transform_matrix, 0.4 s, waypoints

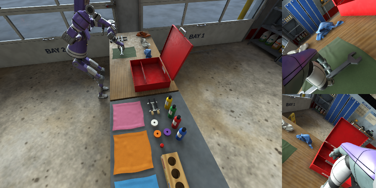R 410 -413 1265, 0 0 -100, 100 0 0, 96, tips 15 -12 123, 21 106 124, 4 106 125, -13 107 122. L 476 -67 895, 0 0 -100, -100 6 0, 10, tips 15 -35 124, 21 -61 125, 4 -60 125, -12 -59 121. Base. Camera 578 -1569 1734, 6 64 -76, 99 -12 -2
right matrix: 0.001 1.000 0.000 0.410 1.000 -0.001 -0.001 -0.413 -0.001 0.000 -1.000 1.265; gripper: 0.096; thumb: 0.015 -0.012 0.123; index: 0.021 0.106 0.124; middle: 0.004 0.106 0.125; ring: -0.013 0.107 0.122
left matrix: -0.063 -0.998 0.000 0.476 -0.998 0.063 0.004 -0.067 -0.004 0.000 -1.000 0.895; gripper: 0.010; thumb: 0.015 -0.035 0.124; index: 0.021 -0.061 0.125; middle: 0.004 -0.060 0.125; ring: -0.012 -0.059 0.121
base: 0.000 0.000 0.000

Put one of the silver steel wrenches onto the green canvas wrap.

right matrix: 0.001 1.000 0.000 0.410 1.000 -0.001 0.000 -0.413 0.000 0.000 -1.000 1.265
left matrix: -0.038 -0.999 0.006 0.475 -0.999 0.038 -0.001 -0.069 0.000 -0.006 -1.000 0.886; gripper: 0.000; thumb: 0.014 -0.054 0.116; index: 0.020 -0.050 0.121; middle: 0.004 -0.053 0.122; ring: -0.012 -0.057 0.121
